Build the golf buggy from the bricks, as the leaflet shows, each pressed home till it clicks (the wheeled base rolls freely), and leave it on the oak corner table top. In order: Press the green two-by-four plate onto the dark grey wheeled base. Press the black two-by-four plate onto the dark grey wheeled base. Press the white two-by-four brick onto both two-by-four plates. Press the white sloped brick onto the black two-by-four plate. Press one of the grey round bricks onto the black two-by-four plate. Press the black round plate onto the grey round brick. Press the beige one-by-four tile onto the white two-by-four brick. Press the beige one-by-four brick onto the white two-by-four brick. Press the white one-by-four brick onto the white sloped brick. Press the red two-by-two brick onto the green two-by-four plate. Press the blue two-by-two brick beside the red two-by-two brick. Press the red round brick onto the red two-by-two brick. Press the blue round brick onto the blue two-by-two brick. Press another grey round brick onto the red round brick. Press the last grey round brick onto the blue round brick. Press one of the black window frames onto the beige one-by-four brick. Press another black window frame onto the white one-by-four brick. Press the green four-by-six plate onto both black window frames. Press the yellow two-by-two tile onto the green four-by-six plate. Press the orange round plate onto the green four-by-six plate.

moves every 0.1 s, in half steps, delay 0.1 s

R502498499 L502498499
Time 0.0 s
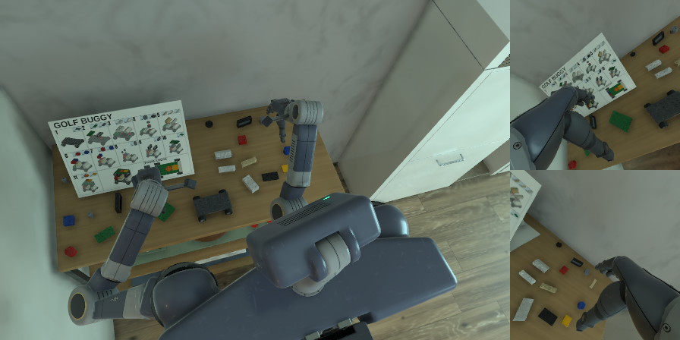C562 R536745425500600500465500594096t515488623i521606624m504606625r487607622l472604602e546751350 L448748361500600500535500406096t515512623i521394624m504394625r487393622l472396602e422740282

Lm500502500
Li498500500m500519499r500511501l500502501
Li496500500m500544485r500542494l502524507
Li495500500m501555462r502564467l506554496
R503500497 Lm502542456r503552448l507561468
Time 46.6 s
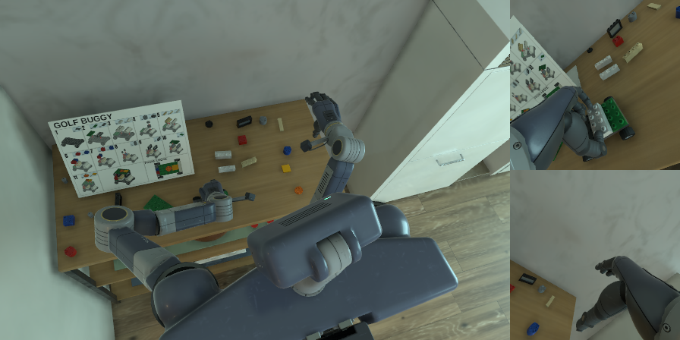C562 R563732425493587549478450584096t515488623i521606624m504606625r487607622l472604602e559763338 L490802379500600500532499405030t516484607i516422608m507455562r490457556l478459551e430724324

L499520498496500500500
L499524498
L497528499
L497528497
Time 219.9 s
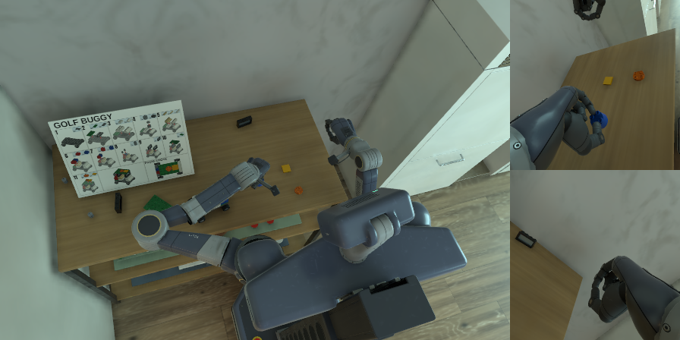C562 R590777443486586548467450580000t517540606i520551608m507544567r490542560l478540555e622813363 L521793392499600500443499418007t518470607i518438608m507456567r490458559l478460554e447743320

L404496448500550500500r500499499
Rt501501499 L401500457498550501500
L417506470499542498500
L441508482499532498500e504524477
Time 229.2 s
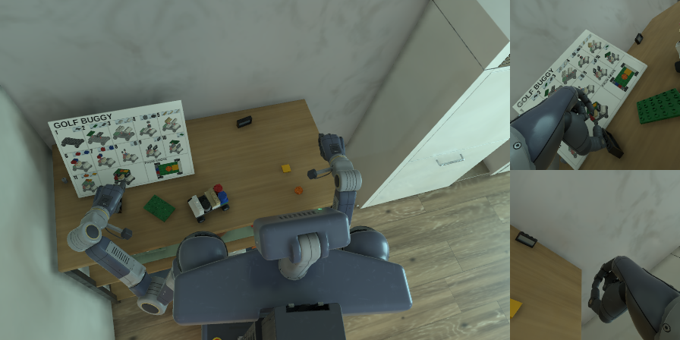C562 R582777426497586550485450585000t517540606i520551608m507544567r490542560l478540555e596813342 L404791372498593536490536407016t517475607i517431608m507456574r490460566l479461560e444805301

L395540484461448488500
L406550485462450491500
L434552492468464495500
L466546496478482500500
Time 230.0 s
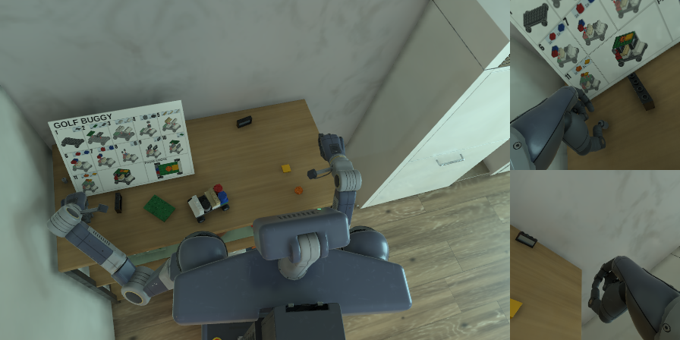C562 R582777426497587550485450585000t517540606i520551608m507544567r490542560l478540555e596813342 L379808367501600500533500406016t517475607i517431608m507456574r490460566l479461560e436799303

hold
Rt500502499
L501498497t500499499i500501499
L503500492t501496498i501504498m500500499r500500499l500500499
L505506490501498502500t500499500i500501500m499500500r500501500l501500500
L505512491t501496499i501503499m500500499r500500499l500500499
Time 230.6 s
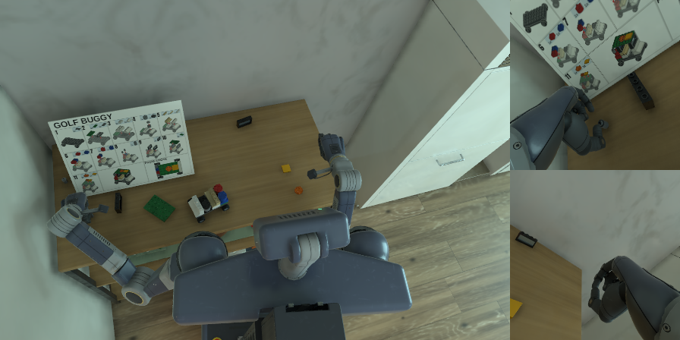C562 R582777426497587550485450585000t517540606i520551608m507544567r490542560l478540555e596813342 L379809366500600500533500405014t517474606i517432607m507456574r490460566l479461560e436799303

L504516494500500500500t501494498i501506498m500500497r500500497l500500497
L502518495t500501500i500500501m500500499r500500499l500500499
L500516496t500502501m500500502r500500502l500500501
Lm500500502r500500502
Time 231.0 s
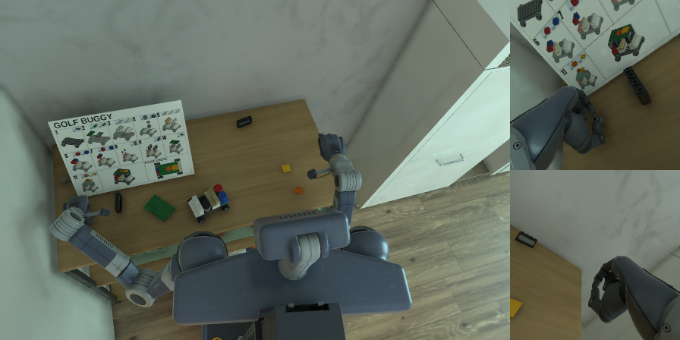C562 R582777426497587550485450585000t517540606i520551608m507544567r490542560l478540555e596813342 L380812365500600500533500406007t518469605i518437606m506456572r490460564l478461557e439801302

Lm500500502
hold
Rt501501499
Lt500495500i500505500
L502498499
Rt500501499 Li500505500
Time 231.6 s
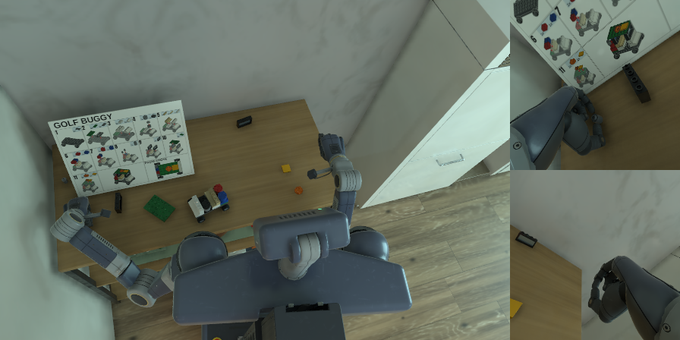C562 R582777426497587550485450585000t518540606i520551608m507544567r490542560l478540555e596813342 L379813365500600500533500406009t517470606i517436608m506457574r490460566l478461559e439802302

Li501506500
Lt500499500
Lt500502500i500501499
Lt500500499i500502498m500500499
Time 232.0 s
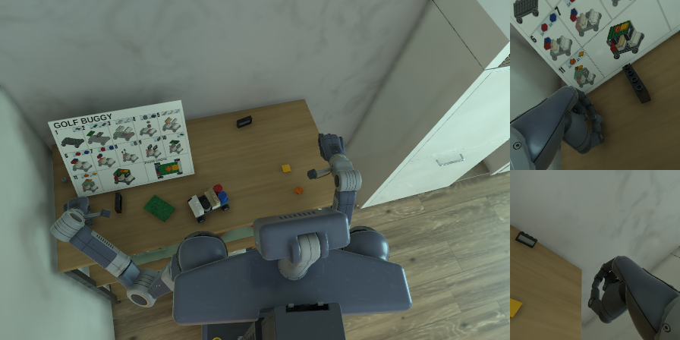C562 R582777426497587550485450585000t517539605i520551608m507544567r490542560l478540555e596813342 L379813365500600500533500406004t517468607i518441609m506457574r490460566l478461559e439802302

Lt501496498i501504497m500500497r500500497l501500497
Lt501494497i501506497
Lm500500497r500500497
Lt500494497i501507497m500500497r500500497l501500498
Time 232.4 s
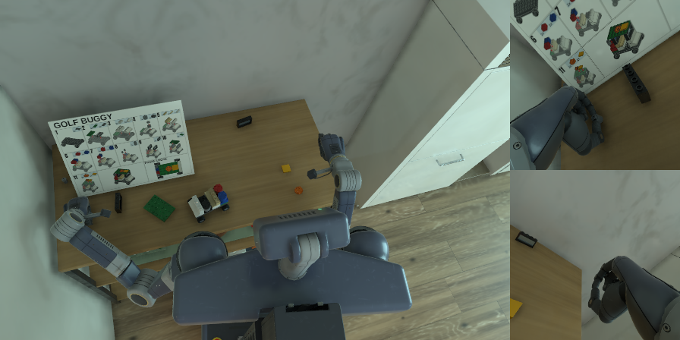C562 R582777426497587550485450585000t517539605i520551608m507544567r490542560l478540555e596813342 L379813365500600500533500406004t518467606i518441607m506456572r490460563l479461557e439802302

Lt500494498m500500497l501500498
Lm500500497r500500497l500500498
L502496499m500500497r500500497l500500498
L502488499
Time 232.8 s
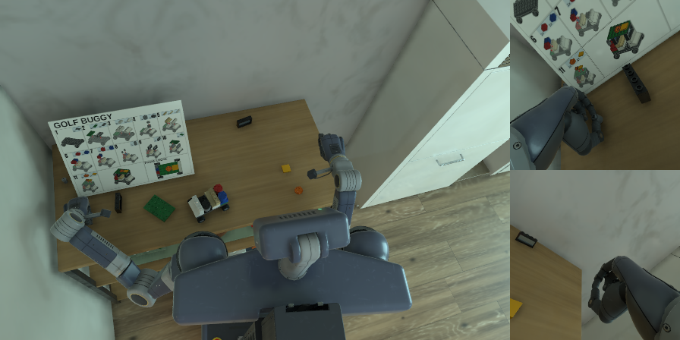C562 R582777426497587550485450585000t517539605i520551608m507544567r490542560l478540555e596813342 L379813365500600500533500406003t518467606i518441608m506456568r490460560l479461554e439802302

L502484499m500500497r500499498l500499498
hold
Rt501502500 L501496497
Lm500499498r499499499l500499499
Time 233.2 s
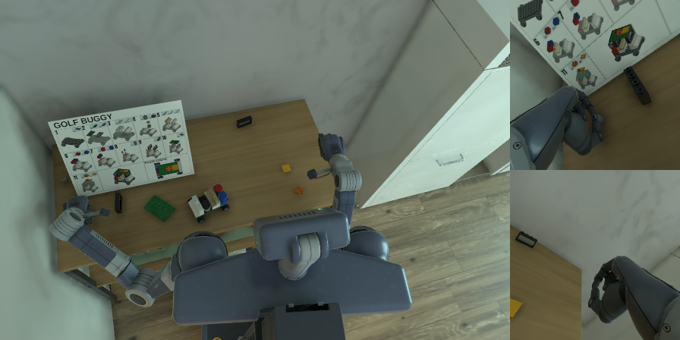C562 R582777426497587550485450585000t517540606i520551608m507544567r490542560l478540555e596813342 L379812365500600500533500406003t518467606i518441608m506456565r490459558l479460552e438801303

hold
Rt500502499 Le496496491
Lm500499499r500499499l500499499e492490480
Le489486472
Le488484470
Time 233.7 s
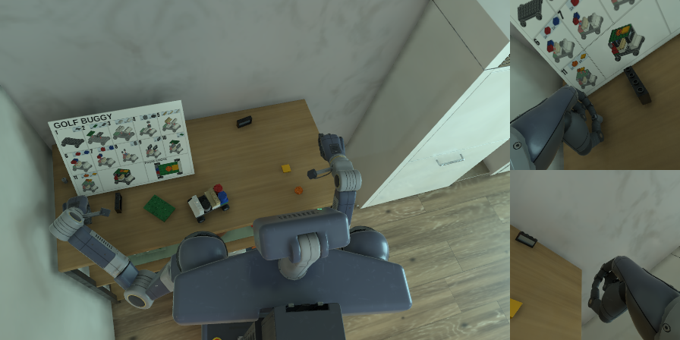C562 R582777426497587550485450585000t517540606i520551608m507544567r490542560l478540555e596813342 L379811365500600500533500406003t518467606i518441608m506455563r490458557l478458551e437799298

Le490486476
hold
hold
hold
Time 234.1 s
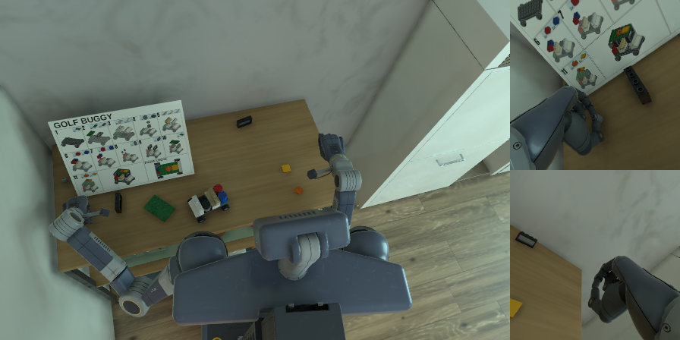C562 R582777426497586550485450585000t517540606i520551608m507544567r490542560l478540555e596813342 L379812365500600500533500406004t518467606i518441608m506455563r490458556l478458551e436797295

L513474501500502500500e499502513
L528452506500506500500e497504531
L559444513500516500500e499506530
Rt500501499 L587444519500526500500
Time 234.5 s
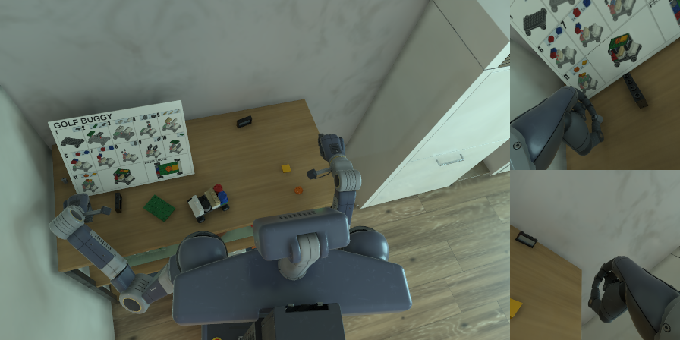C562 R582777426497587550485450585000t517540606i520551608m507544567r490542560l478540555e596813342 L384805366500600500530500405004t518467606i518441608m506455563r490458556l478458551e436798300

L606452523500530500500
L617462525500532500500
L622472527499532498500e502502506
L622476527499532498500e498500507
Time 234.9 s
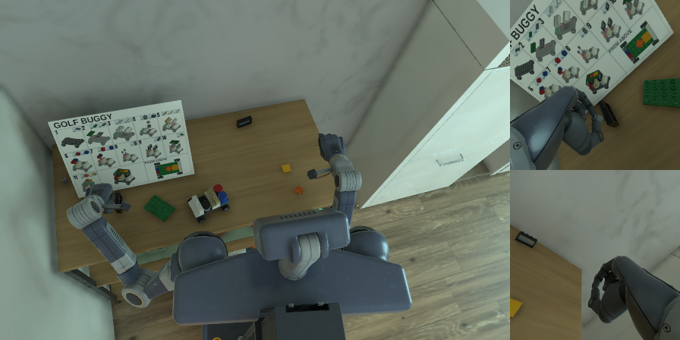C562 R582777426497587550485450585000t517540605i520551608m507544567r490542560l478540555e596813342 L407795372499600500507501400004t518467606i518441608m506455563r490458556l478458551e437799302

L622480527499532498500e502504521
L623484529499532498500e501502525
L623488529500532500500e488490513
L624490526500532500500e476480510
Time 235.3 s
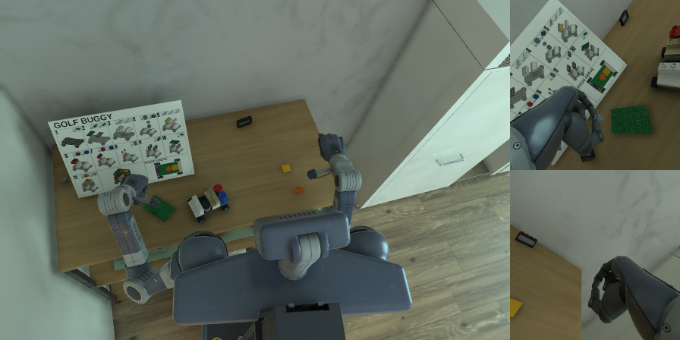C562 R582777426497587550485450585000t517540605i520551608m507544567r490542560l478540555e596813342 L434791378499600500483500401004t518467606i518441608m506455563r490458556l478458551e436799306

L624492526501532497500e470472516
L623494529501532497500e475474536
L623496529499532498500e485482560
L622498527499532498500e494486573
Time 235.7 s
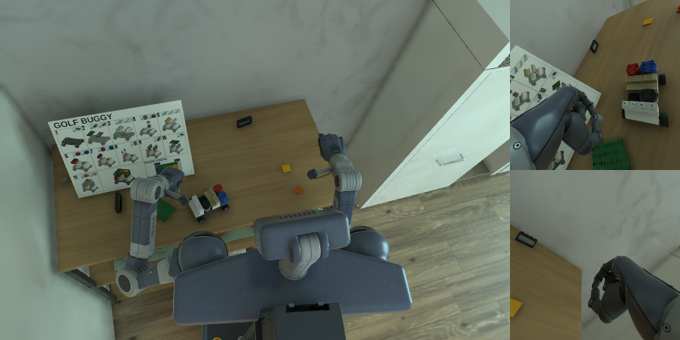C562 R582777426497586550485450585000t517540605i520551608m507544567r490542560l478540555e596813342 L462790385499600500459499409004t518467606i518441608m506455563r490458556l478458551e430793315

L618500527501532497500e501488575
L608502524502530499500
L584506516502524499500
L556508512502516499500
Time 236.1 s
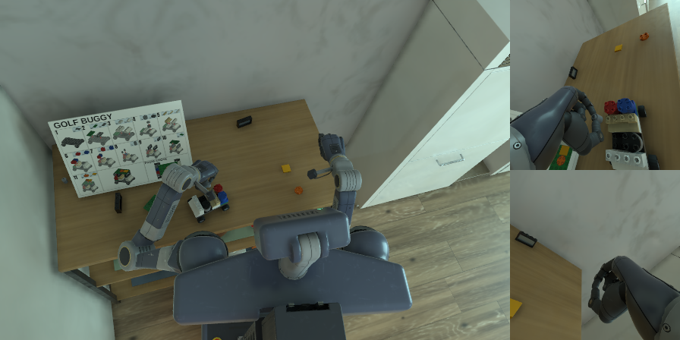C562 R582777426497587550485450585000t517540605i520551608m507544567r490542560l478540555e596813342 L486791390499600500439499421004t518467606i518441608m506455563r490458556l478458551e432791330

L528504506501508497500
hold
hold
Rt501502500
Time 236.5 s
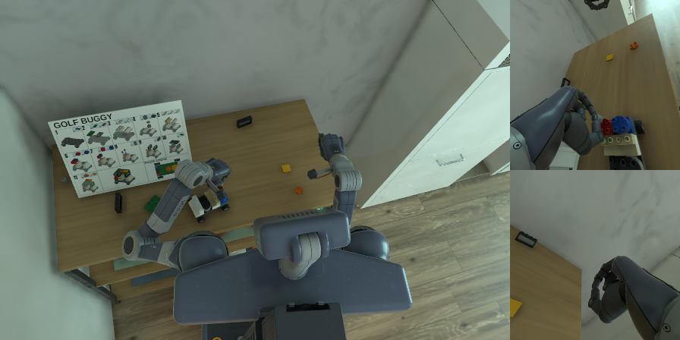C562 R582777426497586550485450585000t517540605i520551608m507544567r490542560l478540555e596813342 L492792392500600500435500424004t518467606i518441608m506455563r490458556l478458551e433791332

L499500498
L496502500501500497500
L492506501503500497500
L494506500
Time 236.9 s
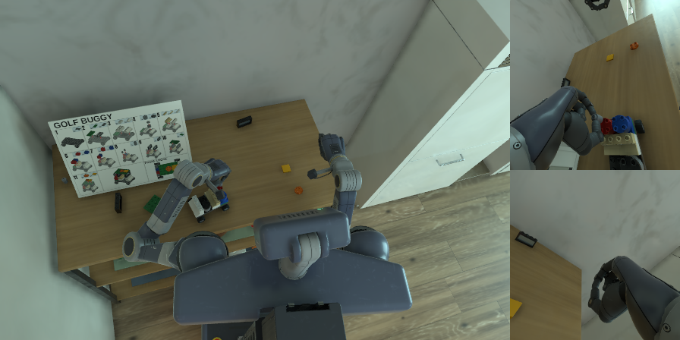C562 R582777426497587550485450585000t517540606i520551608m507544567r490542560l478540555e596813342 L491792392501600500435501424004t518467606i518441608m506455563r490458556l478458551e433792331

L499504498
L501504497
L501504497
hold
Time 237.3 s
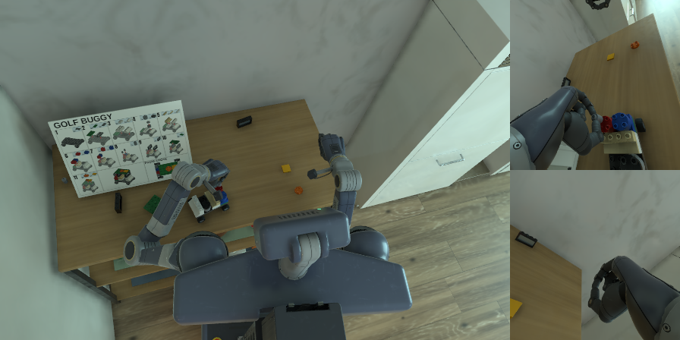C562 R582777426497587550485450585000t517540606i520551608m507544567r490542560l478540555e596813342 L491794392502600501435502424004t518467606i518441608m506455563r490458556l478458551e434793329

hold
L499504498t501492496i502510495r500499500
L499508498499500498500
L501508497502500495500
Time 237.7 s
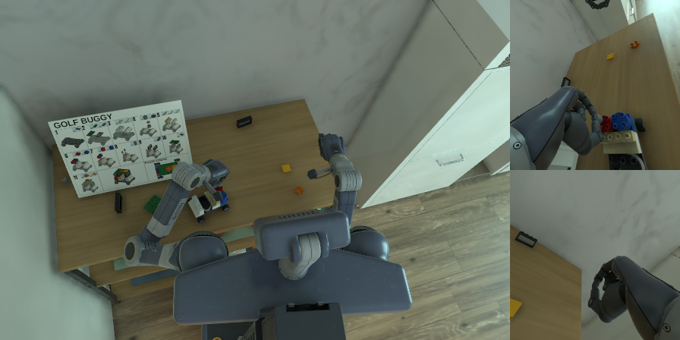C562 R582777426497586550485450585000t517540606i520551608m507544567r490542560l478540555e596813342 L490794392502600501435502424003t518466606i518441608m506455563r490458556l478458551e434794328

Rt500501499 L501508497504500494500
hold
hold
L502502499497500503500
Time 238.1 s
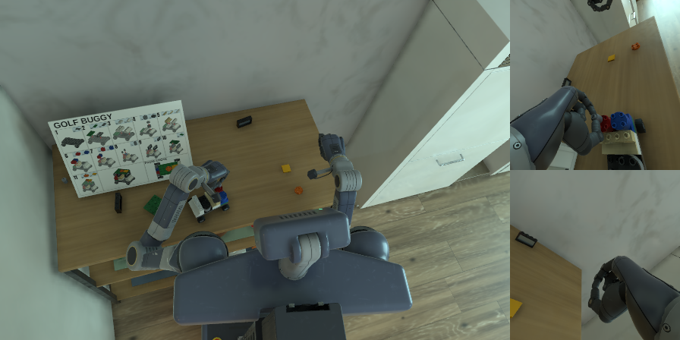C562 R582777426497586550485450585000t517540606i520551608m507544567r490542560l478540555e596813342 L491795392505600503435506424003t518466605i518441608m506455563r490457556l478458551e435796326

L502500499496500506500
hold
hold
hold
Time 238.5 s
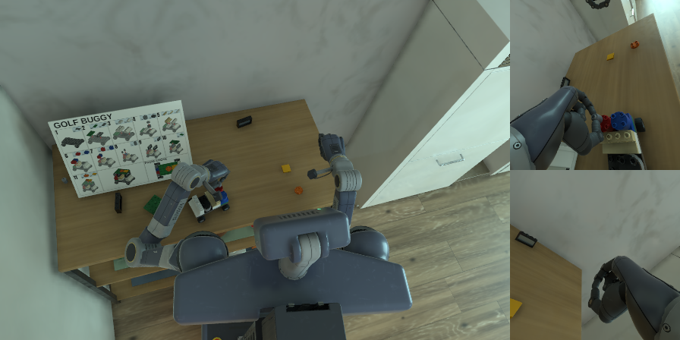C562 R582777426497587550485450585000t517540606i520551608m507544567r490542560l478540555e596813342 L491795392503600501435503424003t518466606i518441608m506455563r490457556l478458551e434795328

hold
L499504498501500497500
L499506498502500495500
L499506498502500495500
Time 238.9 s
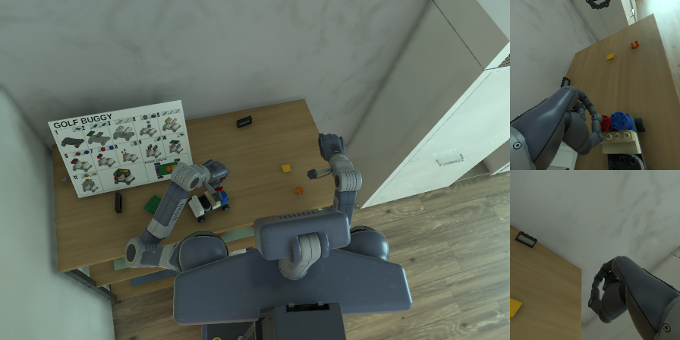C562 R582777426497586550485450585000t517540606i520551608m507544567r490542560l478540555e596813342 L491795392504600502435504424003t518466605i518441608m506455563r490457556l478458551e435796327

L501506497503500497500
L501506497500500500500
L501504497498500505500
L501500497495500509500
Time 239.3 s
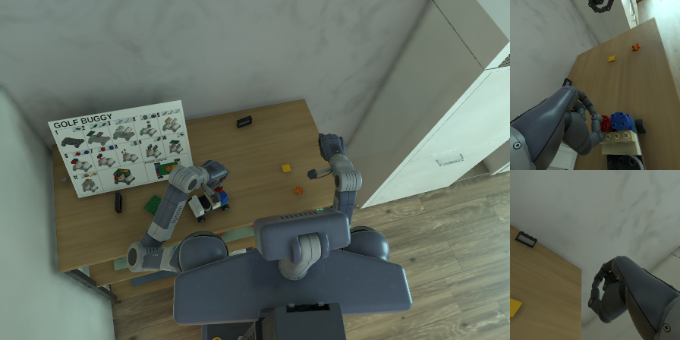C562 R582777426497586550485450585000t517540606i520551608m507544567r490542560l478540555e596813342 L491795392506600503435506424003t518466605i518441608m506455563r490457556l478458551e435796326

hold
L502500499
hold
hold
